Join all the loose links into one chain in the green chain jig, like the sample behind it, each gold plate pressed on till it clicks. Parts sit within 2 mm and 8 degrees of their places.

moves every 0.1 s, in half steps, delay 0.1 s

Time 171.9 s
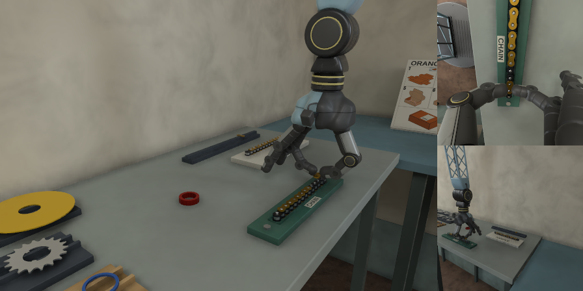C517 R552562400500600500422500563006t500484658i530607670m500513660r470607670e572381382

hold
R492502491498500501500
R485504481497500503500
R482506476
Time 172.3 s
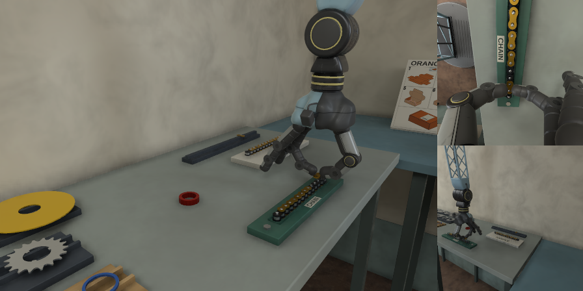C517 R551563399500600499422500563006t500484658i530609669m500513660r470609669e572381383

R484506477498500501500
R489506486
R495506497
R500506500
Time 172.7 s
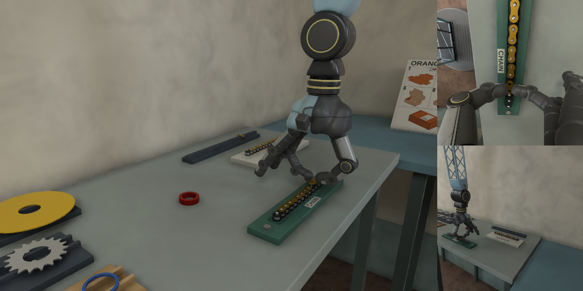C517 R548564395499600499422500563006t500484658i530609669m500513660r470609669e570382382

R501506502
R500506500
R500506500
hold
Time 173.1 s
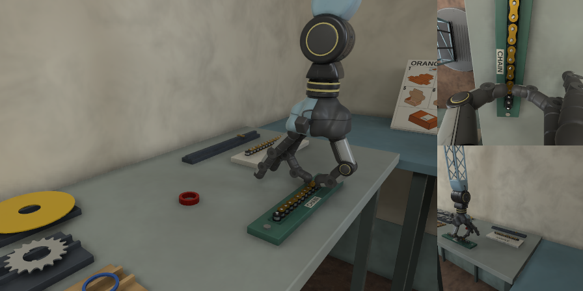C517 R548565396499600498422500563006t500484658i530609669m500513660r470609669e569383383

hold
Ri500501499r500501499
hold
hold
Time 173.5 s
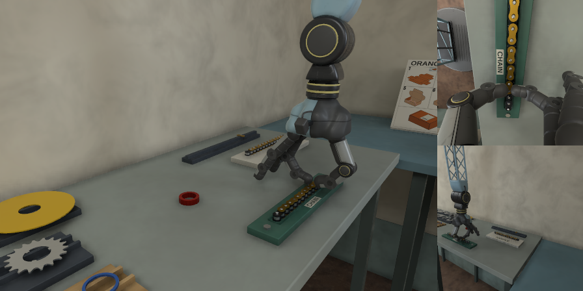C517 R548566396499600498422500563004t500485658i530609669m500511659r470609668e569383383

hold
R500498500t500501500m500499500
Rt500499500m500501500
Ri500499501r500499500
Rt500498500m500502500
